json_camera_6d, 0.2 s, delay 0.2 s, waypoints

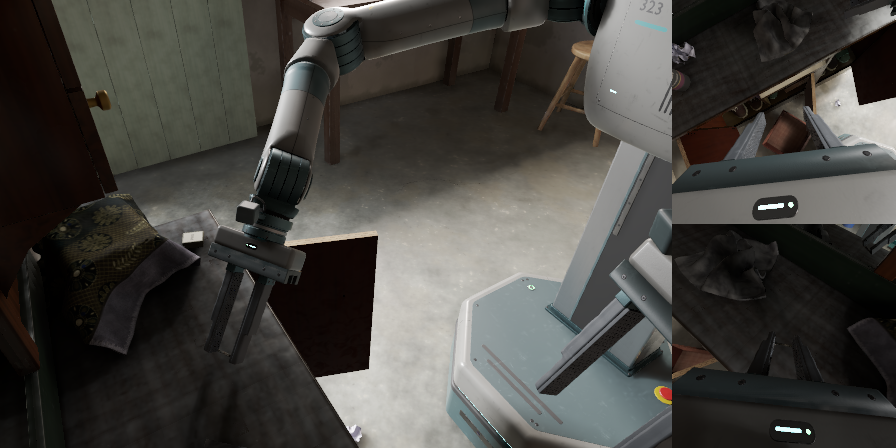R -157 178 672, -31 95 -4, -89 -28 35, 33. L 216 178 422, -41 76 50, -18 -61 77, 70. Camera 1268, 0 -78 -62
{"right": {"position": [-0.157, 0.178, 0.672], "rotation": [-0.321, -0.145, -0.936, -0.894, -0.280, 0.350], "gripper": 0.033}, "left": {"position": [0.216, 0.178, 0.422], "rotation": [-0.894, -0.227, -0.386, -0.178, -0.610, 0.772], "gripper": 0.070}}

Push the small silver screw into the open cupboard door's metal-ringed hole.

{"right": {"position": [-0.159, 0.183, 0.676], "rotation": [-0.096, -0.106, -0.990, -0.991, -0.081, 0.105], "gripper": 0.030}, "left": {"position": [0.216, 0.179, 0.423], "rotation": [-0.896, -0.215, -0.389, -0.187, -0.611, 0.769], "gripper": 0.070}}
